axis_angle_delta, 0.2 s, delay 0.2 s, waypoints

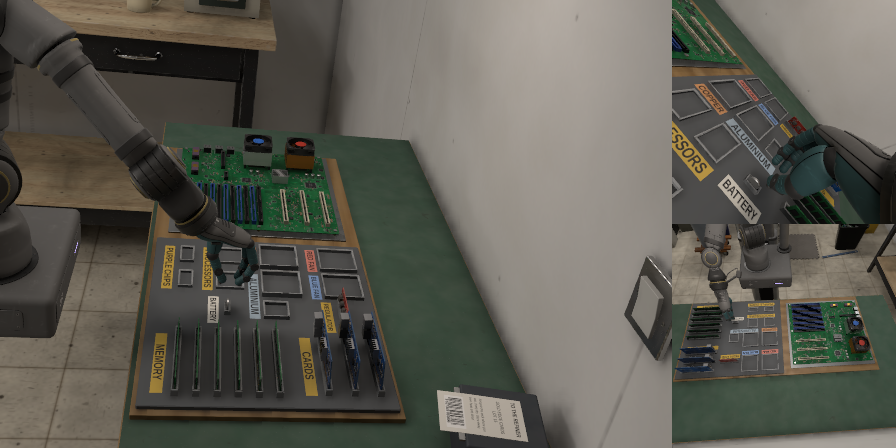R 440 -96 82, 4 0 -100, 100 8 4, 12, tips 12 27 105, 20 52 106, 5 52 106. Base. Camera 381 -1150 798, 17 85 -49, 98 -12 13

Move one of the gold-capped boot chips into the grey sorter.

position: 0.0 -0.2 0.0; gripper: 1.2; thumb: 0.0 0.0 0.0; index: 0.0 0.1 0.0; middle: 0.0 0.1 0.0
base: -0.2 1.4 0.0
